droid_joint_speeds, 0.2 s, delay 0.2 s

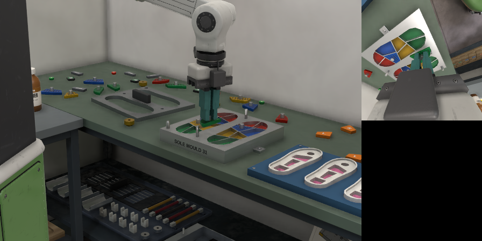R joints -24 70 117 113 -59 -75 39, 579 -197 88, 0 0 -100, -67 74 0, 10. Torso joints 467. Base. Camera -705 -481 531, 91 25 -33, 27 -96 1

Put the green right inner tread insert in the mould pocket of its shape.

[0.09, -0.07, 0.04, -0.12, 0.04, 0.04, 0.09, 1.00, 0.000, 0.000, 0.000, 0.00]
